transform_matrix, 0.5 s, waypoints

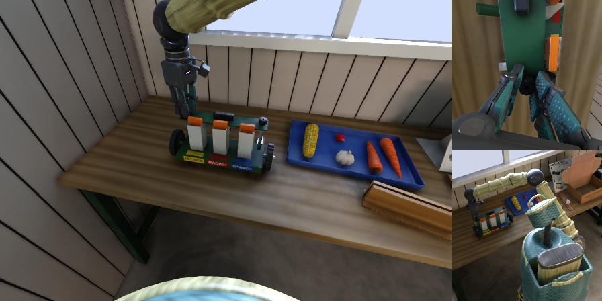R 589 355 175, 0 0 -100, -98 18 0, 22. Base. Camera 128 31 494, 69 28 -67, 38 -93 0
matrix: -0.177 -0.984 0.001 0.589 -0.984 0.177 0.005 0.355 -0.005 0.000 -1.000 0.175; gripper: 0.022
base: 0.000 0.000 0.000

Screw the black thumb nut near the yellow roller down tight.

matrix: -0.222 -0.975 0.001 0.589 -0.975 0.222 0.005 0.355 -0.005 0.000 -1.000 0.176; gripper: 0.036
